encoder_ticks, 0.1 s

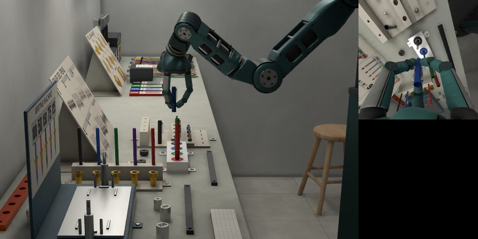R joints -71 38 91 -38 -107 -132, 305 443 166, 1 0 -100, -100 -7 -1, 9, tips 0 -12 153, 12 7 152, -10 6 152. Torso joints 667. Base. Camera -1227 1226 564, 86 -45 -25, -46 -89 1
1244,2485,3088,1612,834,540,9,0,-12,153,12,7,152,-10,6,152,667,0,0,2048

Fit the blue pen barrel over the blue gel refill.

1210,2477,3094,1599,816,563,0,0,-8,150,7,4,149,-5,3,150,667,0,0,2048
